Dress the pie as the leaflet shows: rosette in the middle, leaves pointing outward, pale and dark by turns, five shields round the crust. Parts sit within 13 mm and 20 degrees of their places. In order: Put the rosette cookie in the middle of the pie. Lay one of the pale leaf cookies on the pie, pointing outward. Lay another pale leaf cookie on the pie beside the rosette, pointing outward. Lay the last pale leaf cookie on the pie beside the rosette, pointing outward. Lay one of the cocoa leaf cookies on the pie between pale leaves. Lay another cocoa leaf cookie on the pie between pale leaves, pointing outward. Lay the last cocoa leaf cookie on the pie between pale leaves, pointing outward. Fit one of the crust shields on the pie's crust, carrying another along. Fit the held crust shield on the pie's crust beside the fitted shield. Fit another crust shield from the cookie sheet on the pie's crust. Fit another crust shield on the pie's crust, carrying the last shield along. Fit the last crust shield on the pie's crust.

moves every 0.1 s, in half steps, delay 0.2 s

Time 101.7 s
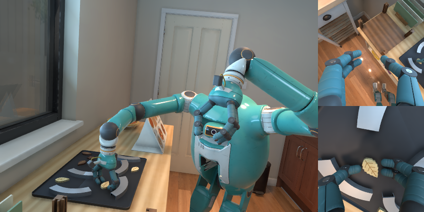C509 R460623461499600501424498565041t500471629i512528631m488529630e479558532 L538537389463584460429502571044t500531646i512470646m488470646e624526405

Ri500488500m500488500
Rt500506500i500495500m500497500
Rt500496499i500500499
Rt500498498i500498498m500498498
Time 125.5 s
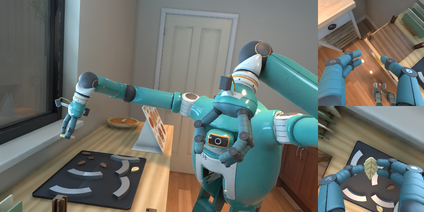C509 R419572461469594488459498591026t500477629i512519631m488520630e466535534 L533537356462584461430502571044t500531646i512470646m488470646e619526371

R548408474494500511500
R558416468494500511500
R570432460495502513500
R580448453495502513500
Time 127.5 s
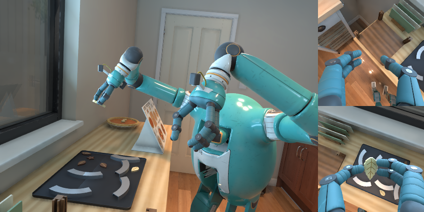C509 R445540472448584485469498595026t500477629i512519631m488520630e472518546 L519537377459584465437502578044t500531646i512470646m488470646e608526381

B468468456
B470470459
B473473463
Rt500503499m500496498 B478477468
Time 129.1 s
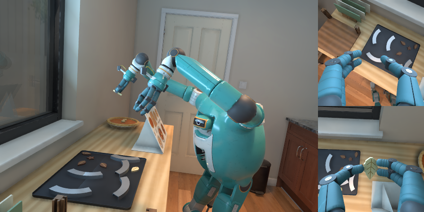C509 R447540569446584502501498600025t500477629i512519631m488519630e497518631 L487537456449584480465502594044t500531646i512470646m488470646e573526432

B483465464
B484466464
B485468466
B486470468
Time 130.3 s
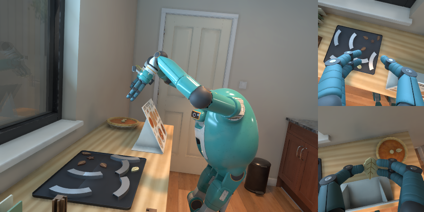C509 R460540643448584515525498597025t500477629i512519631m488519630e525518694 L471537523446584492489502599044t500531646i512470646m488470646e548526481

hold
hold
hold
hold
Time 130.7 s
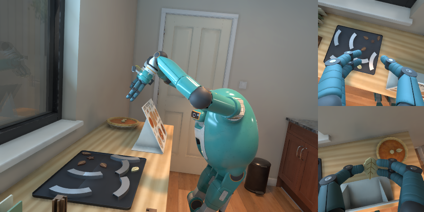C509 R460540642448584515525498597025t500477629i512519631m488519630e525518694 L471537523446584492489502599044t500531646i512470646m488470646e549526481

hold
R494508537498504495500
R487518575497506489500
R486536590493508487500
R487550588494508486500
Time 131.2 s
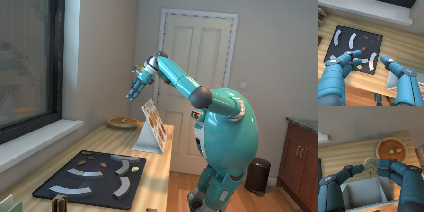C509 R459540645449585515526498597025t500477629i512519631m488519630e526519695 L471537523446584492489502599044t500531646i512470646m488470646e549526481

R486564581494510486500
R487572572494510486500
R489582562494508486500
R490588553494508486500
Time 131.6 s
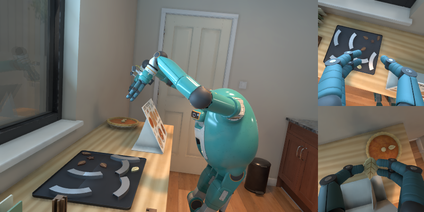C509 R457551664460590514532499595025t500477629i512519631m488519630e531524705 L471537523446584492489502599044t500531646i512470646m488470646e549526481

R491592547494510486500
R493596539496510486500
R493600530496508486500
R494600524494508486500
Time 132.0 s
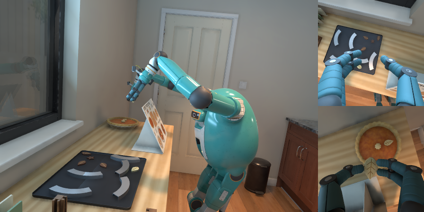C509 R455570677471595512538500592025t500477629i512519631m488519630e533531709 L471537523446584492489502599044t500531646i512470646m488470646e549526481

R495602518494510486500
R496600512496510486500
R497588505495506488500
R498568504496506491500
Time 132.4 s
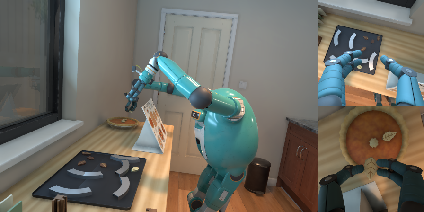C509 R454590682481598510544499590025t500477629i512519631m488519630e531540708 L471537523446584492489502599044t500531646i512470646m488470646e549526481

R499538502
R500512500
hold
hold
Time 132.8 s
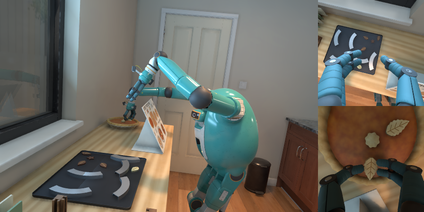C509 R453608683490599508548498587025t500477629i512519631m488519630e529547706 L471537523446584492489502599044t500531646i512470646m488470646e549526481

R500512500500498500500
R499524502
R501524503500498500500
R500518500
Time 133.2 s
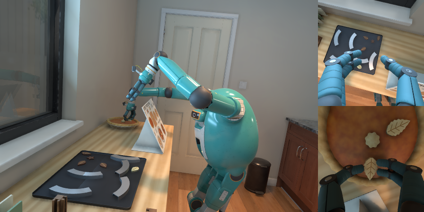C509 R453609684490599508548498588025t500477629i512519631m488519630e529547706 L471537523446584492489502599044t500531646i512470646m488470646e549526481

R500516500
R500514500
hold
hold
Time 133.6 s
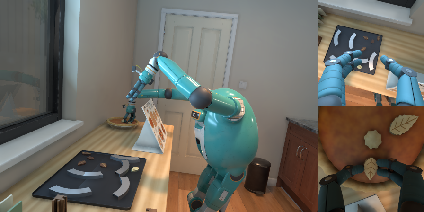C509 R454614684490599508547498588025t500477629i512519631m488519630e529550706 L471537523446584492489502599044t500531646i512470646m488470646e549526481

hold
R500504500t500502500i500498499m500498499
Rt500501500i500500501m500500501
R500502500t500499499i500502500m500502500
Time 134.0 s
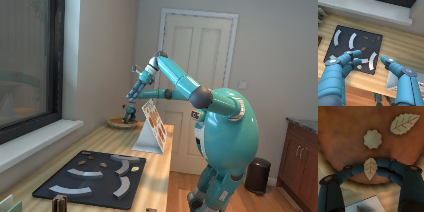C509 R454614684490599508547498588025t500476629i512519631m488519630e529550705 L471537523446584492489502599044t500531646i512470646m488470646e549526481

R500496500t500497499i500503500m500503500
R500486500t500496500i500504500m500504500
R500474500t500493501i500509500m500507500
R500460500499496502500t500496500m500507500
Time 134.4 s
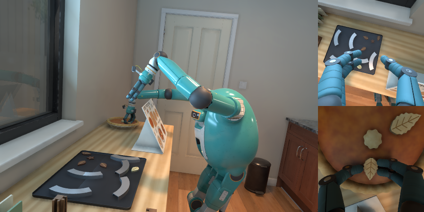C509 R454615684490599508547498588029t500475629i512520631m488521630e529550705 L471537523446584492489502599044t500531646i512470646m488470646e548526481

R501448498500494504500
R502430496502490508500i500502500
R503414495502484513500
R504404493501482514500t500501500
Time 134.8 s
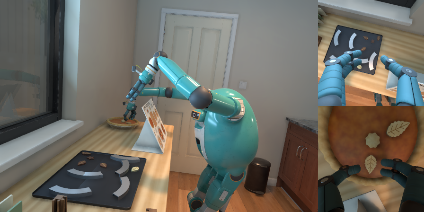C509 R454606684488599508545499589042t500470629i512529631m488528630e530546707 L471537523446584492489502599044t500531646i512470646m488470646e549526481

R503402490502482513500
R503402486502482513500
R505402482502482513500
R506402476504482514500
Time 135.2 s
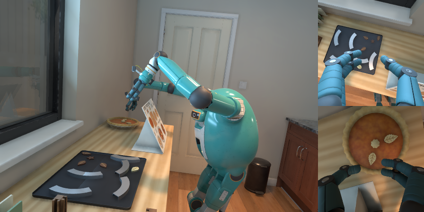C509 R454586682477597507533501594042t500470629i512529631m488529630e534538711 L471537523446584492489502599044t500531646i512470646m488470646e549526481

R506404472503482515500
R506408463501482514500
R508412455502482513500e500466491
R509420441504480514500e493464483
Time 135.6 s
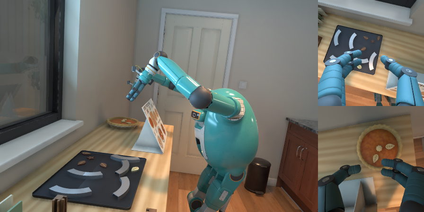C509 R455564677466594505520502598041t500470629i512529631m488529630e536530712 L471537523446584492489502599044t500531646i512470646m488470646e549526481

R510430430504480514500
R514446419501482514500
R514464410501482514500
R513478412502482513500
